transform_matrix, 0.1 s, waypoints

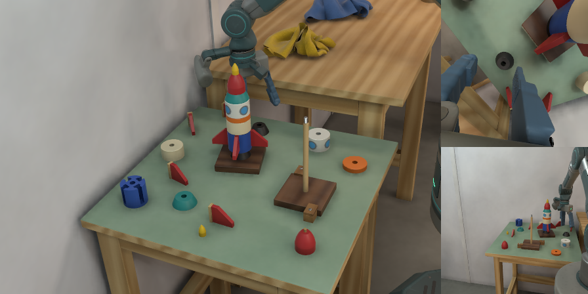R 646 68 79, -3 -2 -100, 77 64 -4, 66. Base. Camera 151 1320 823, 36 -77 -54, -92 -38 -7
matrix: -0.643 0.765 -0.031 0.646 0.766 0.642 -0.023 0.068 0.002 -0.039 -0.999 0.079; gripper: 0.066
base: 0.000 0.000 0.000

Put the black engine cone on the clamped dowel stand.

matrix: -0.644 0.764 -0.033 0.646 0.765 0.644 -0.019 0.068 0.006 -0.037 -0.999 0.067
base: 0.001 -0.001 0.000
